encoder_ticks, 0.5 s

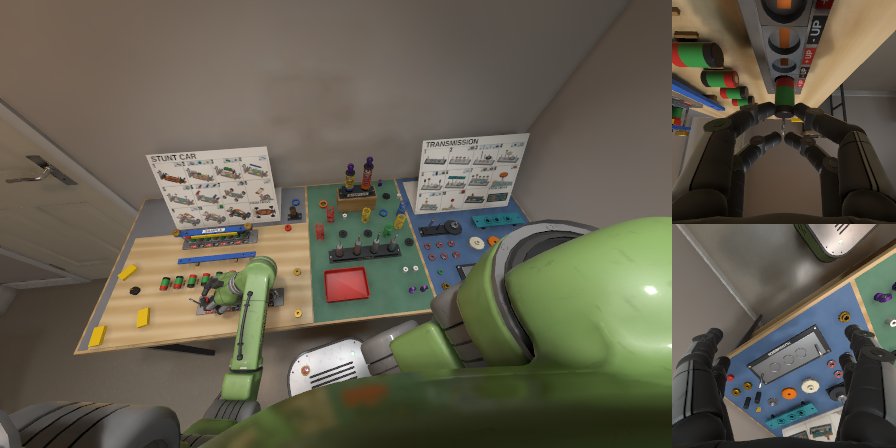R joints 85 -28 83 61 113 156 -19, 112 -566 178, 0 0 -100, 68 73 0, 126, tips 18 -74 147, 18 74 147, -18 74 147, -18 -74 147. L joints -19 -15 11 107 80 131 127, 391 296 87, 15 77 -62, -98 20 0, 17, tips 18 17 146, 18 -17 146, -18 -10 144, -18 8 144. Torso joints 778. Base. Camera 99 -22 791, 52 -16 -84, -29 -96 0
3018,1725,2996,2742,3334,3824,1830,126,18,-74,147,18,74,147,-18,74,147,-18,-74,147,1833,1880,2170,3265,2955,3535,3493,17,18,17,146,18,-17,146,-18,-10,144,-18,8,144,778,0,0,2048

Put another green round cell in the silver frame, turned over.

3018,1724,2997,2742,3334,3824,1830,126,18,-74,147,18,74,147,-18,74,147,-18,-74,147,1830,1885,2162,3255,2959,3527,3512,2,18,12,145,18,-11,144,-18,-10,144,-18,8,145,778,0,0,2048
